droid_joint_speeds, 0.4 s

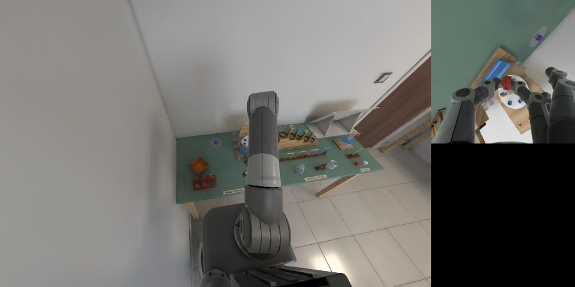R joints 11 62 -18 134 -3 -84 -2, 531 -162 122, 78 0 -63, 51 58 63, 3, tips 0 -16 174, 30 95 176, 0 10 176, -30 99 175. Torso joints 915. Base. Camera 15 146 997, 61 -9 -79, -14 -99 0

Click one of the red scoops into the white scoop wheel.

[0.88, 0.36, 0.22, -0.55, -0.55, -0.54, 1.00, 1.00, 0.000, 0.000, 0.000, 0.000, 0.000, 0.000, 0.000, 0.000, 0.000, 0.000, 0.000, 0.000, -0.003, 0.000, 0.000, 0.000]
